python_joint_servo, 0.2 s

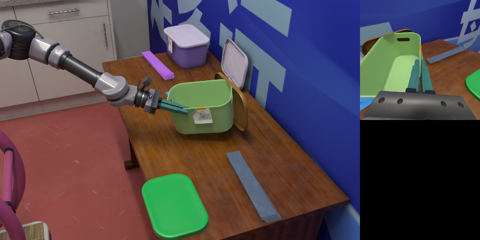R joints -55 99 -68 94 31 -20 -92, 998 -75 896, 87 -40 -27, -46 -86 -22, 4. Camera 641 -1065 1626, 26 76 -59, 94 -33 -1
arm.servo_j([-0.965, 1.723, -1.186, 1.641, 0.540, -0.356, -1.609])
arm.gripper.move(0.004)

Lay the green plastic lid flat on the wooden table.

arm.servo_j([-1.029, 1.706, -1.147, 1.803, 0.561, -0.420, -1.547])
arm.gripper.move(0.000)
